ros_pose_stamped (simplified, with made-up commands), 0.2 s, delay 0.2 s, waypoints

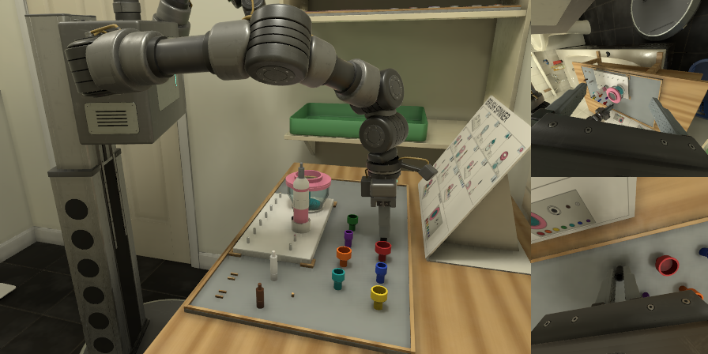R 641 -304 38, 8 -3 -100, -28 -96 0, 15. L 340 136 331, -6 -60 -80, 51 67 -53, 110. Base. Camera 420 -1072 440, -3 94 -35, 100 3 -2
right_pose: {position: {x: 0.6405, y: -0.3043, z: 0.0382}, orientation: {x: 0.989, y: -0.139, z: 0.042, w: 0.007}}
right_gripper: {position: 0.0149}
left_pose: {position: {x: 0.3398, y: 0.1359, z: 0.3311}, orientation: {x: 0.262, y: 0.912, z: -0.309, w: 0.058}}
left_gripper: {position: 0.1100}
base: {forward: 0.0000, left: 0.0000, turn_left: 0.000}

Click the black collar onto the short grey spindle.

right_pose: {position: {x: 0.6389, y: -0.3042, z: 0.0750}, orientation: {x: 0.989, y: -0.139, z: 0.046, w: 0.008}}
right_gripper: {position: 0.0077}
left_pose: {position: {x: 0.3392, y: 0.1365, z: 0.3315}, orientation: {x: 0.262, y: 0.912, z: -0.310, w: 0.058}}
